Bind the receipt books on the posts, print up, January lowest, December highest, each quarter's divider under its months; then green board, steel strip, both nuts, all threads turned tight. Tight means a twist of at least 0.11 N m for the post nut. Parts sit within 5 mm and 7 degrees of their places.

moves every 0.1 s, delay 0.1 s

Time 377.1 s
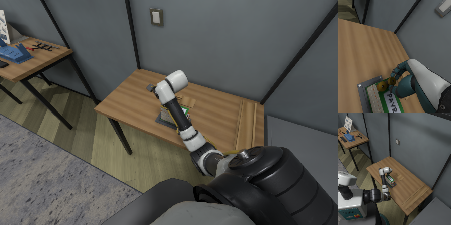C550 R501630382500600500461500592024t514527625i524568626m506566625r490541558l478541552e545622298 E466549

R499500498499444500500t500498500r500499504l500500502
R498500499499442501500m500501501l501498505
R498499499499441501500t500505500i500494500m500496501r500500507l501498506
R498499499499440501500
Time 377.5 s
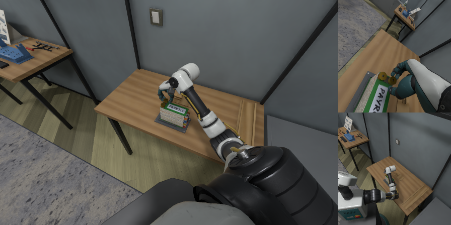C550 R501630382501600500408501539028t514525625i524569626m506568625r490540561l479540556e556612310 E466549

R498499498499444501500t500503500i500497500m500498500l500500503
R498499498500465501500t501505499i499498499m500499499r500500501l500501500
R499499497500491501500t501509497i499497498m500497498r500500497l500501498
R501500497500523500500t501512497i499496499m500496498
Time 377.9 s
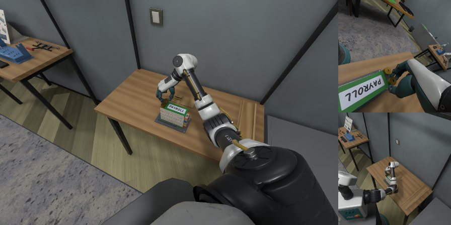C550 R501630381501600500402501478020t515529625i524564625m506564625r490540566l479539559e549606317 E466549

R502500497500546500500t501509497l501500497
R501499497501557500500t502507498i499495499r500500497
R500500498501558500500t502507498i499494498m500496499l501501498
R499500498501558500500t503508498i499493498m500495498r500500497l500500498
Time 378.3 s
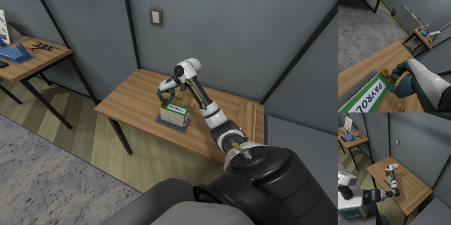C550 R501630381501600500407501537018t514532624i524565625m506564625r491540562l479540556e557614307 E466549

R499500498501557500500r499500497l500500498
R499500498501556500500t502509498l500500498
R499499498501554500500t501508498i499494499m500497499r500500498
R499499498501540499500t500504499i500498500m500499500r501500500
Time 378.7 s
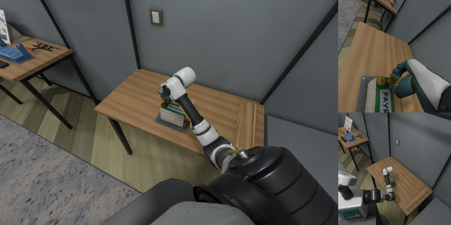C550 R501630381500600500459500591017t515531624i524564625m506562624r490540559l479540553e540624297 E466549

R499499498501520499500t500499500i500501500m500501500r501500501l500500501
R499500499500490499500t501498500i500503500m500503500
R499500500500465499500t501497500i500504500m500504500
R500500499500450499500i500503500
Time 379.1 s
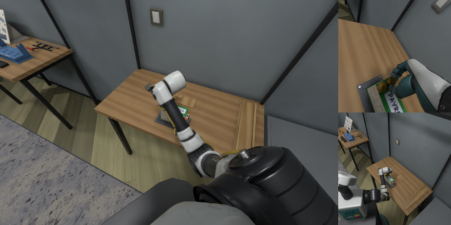C550 R501630381500600500472500596021t514529624i524566625m506564624r491540559l479540554e541624297 E466549

R500500499500445500500i500501500
R499500499499444501500t500498500m500501500r499500502l500500502
R498499499499442501500t500498500m500501500l500499504
R498499499499441501500t500504500i500495500m500497501r499500506l500499505
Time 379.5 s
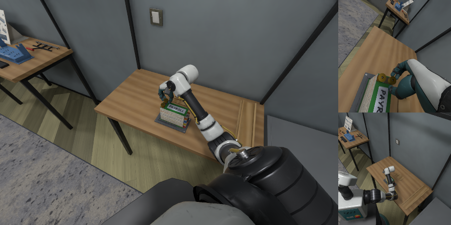C550 R501630382501600500414501551026t515527624i524568625m506567625r491540561l478540555e556613308 E466549

R499499499500440501500
R498499498500450501500i500495500m500496500
R498499497500472501500t501501499i499498499m500500499
R500499497500501500500t501505499i499497499m500499499r500501499l501500499
